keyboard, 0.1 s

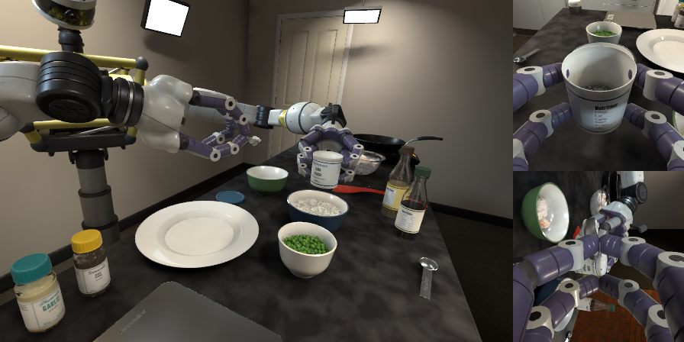R -50 114 627, 75 27 61, 25 -96 13, 0, tips 30 -10 233, 29 11 234, -29 10 233, -29 -9 233. L 221 218 697, -28 34 -90, -95 0 30, 74, tips 29 50 234, 29 -50 234, -29 -47 234, -29 47 234. Camera 337, 2 33 95, 100 -6 0

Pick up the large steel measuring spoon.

R> d7 f9 w9 L> d3 f13 w1 x15
